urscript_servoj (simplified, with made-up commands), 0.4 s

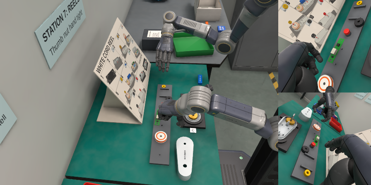R joints 41 28 -22 74 69 -106 -88, 453 -213 118, 3 34 -94, 10 93 34, 96, tips 15 -12 123, 21 106 124, 4 106 125, -13 107 122, -28 104 102. L joints 14 4 -18 107 23 -80 -34, 432 111 91, 0 0 -100, -76 64 0, 36, tips 15 -11 112, 15 -82 113, 6 -43 74, -9 -40 66, -22 -39 59. Torso joints 744. Base. Camera 459 691 794, 12 -72 -69, -99 -11 -6
right: servoj([0.7134, 0.4950, -0.3899, 1.2891, 1.2005, -1.8560, -1.5388])
right: rq_move(0)
right: set_thumb([0.015, -0.012, 0.123])
right: set_index([0.021, 0.106, 0.124])
right: set_middle([0.004, 0.106, 0.125])
right: set_ring([-0.013, 0.107, 0.122])
right: set_little([-0.028, 0.104, 0.102])
left: servoj([0.2503, 0.0648, -0.3128, 1.8659, 0.3935, -1.3906, -0.5961])
left: rq_move(159)
left: set_thumb([0.015, -0.011, 0.112])
left: set_index([0.015, -0.082, 0.113])
left: set_middle([0.006, -0.043, 0.074])
left: set_ring([-0.009, -0.040, 0.066])
left: set_little([-0.022, -0.039, 0.059])
set_torso([0.744])
set_base([0.000, 0.000, 0.0000])

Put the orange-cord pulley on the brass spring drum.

right: servoj([0.7145, 0.4936, -0.3898, 1.2914, 1.2005, -1.8573, -1.5386])
left: servoj([0.2958, 0.1541, -0.2686, 1.6863, 0.4588, -1.3348, -0.7158])
left: set_thumb([0.015, -0.012, 0.112])
set_base([0.000, 0.000, -0.0001])
